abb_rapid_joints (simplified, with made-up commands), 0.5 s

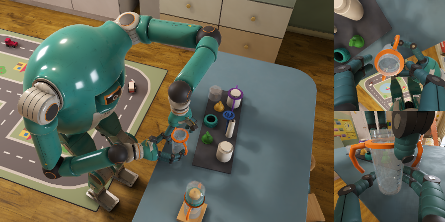R joints 21 12 -16 130 38 -49 66, 454 5 839, 63 75 -22, 76 -65 1, 53, tips 0 -35 146, 12 34 147, -12 34 147. L joints 117 42 -73 102 -84 93 -24, 457 10 912, 2 3 -100, -34 -94 -4, 74, tips 0 46 146, 12 -45 147, -12 -45 147. Torso joints 391. Base. Camera 784 -602 1893, -34 54 -77, 84 54 0
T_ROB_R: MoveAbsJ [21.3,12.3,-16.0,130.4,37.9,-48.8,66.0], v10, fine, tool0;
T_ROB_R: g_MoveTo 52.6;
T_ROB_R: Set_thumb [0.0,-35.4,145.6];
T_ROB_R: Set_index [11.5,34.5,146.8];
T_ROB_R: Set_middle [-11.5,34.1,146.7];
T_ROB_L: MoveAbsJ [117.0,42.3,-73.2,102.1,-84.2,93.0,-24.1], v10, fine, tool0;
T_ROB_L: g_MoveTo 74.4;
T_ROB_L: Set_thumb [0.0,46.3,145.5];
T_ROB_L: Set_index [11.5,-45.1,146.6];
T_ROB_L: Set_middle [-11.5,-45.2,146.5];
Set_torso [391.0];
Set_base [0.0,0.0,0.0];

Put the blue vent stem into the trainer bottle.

T_ROB_R: MoveAbsJ [21.3,12.3,-16.1,130.4,37.9,-48.8,66.0], v10, fine, tool0;
T_ROB_R: g_MoveTo 37.6;
T_ROB_R: Set_thumb [0.0,-23.7,143.4];
T_ROB_R: Set_index [11.5,24.7,145.4];
T_ROB_R: Set_middle [-11.5,25.3,145.6];
T_ROB_L: MoveAbsJ [119.0,47.9,-69.9,100.8,-80.9,96.3,-28.6], v150, fine, tool0;
T_ROB_L: g_MoveTo 65.4;
T_ROB_L: Set_thumb [0.0,41.3,145.5];
T_ROB_L: Set_index [11.5,-40.1,146.6];
T_ROB_L: Set_middle [-11.5,-40.2,146.5];
Set_base [0.0,0.1,0.0];
